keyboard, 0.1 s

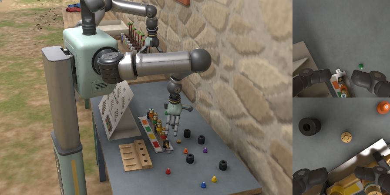R 156 899 1448, 7 100 7, -32 9 -94, 32, tips 0 -26 129, 23 102 129, 0 24 130, -23 102 129. L 37 697 1937, 1 100 0, 99 -1 -15, 24, tips 0 22 129, 23 -102 129, 0 -20 130, -23 -102 129. Base. Camera 1006, 0 45 89, 100 0 0

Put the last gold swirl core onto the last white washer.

R> d2 f3 s1 k1 q5 x1 L> x1
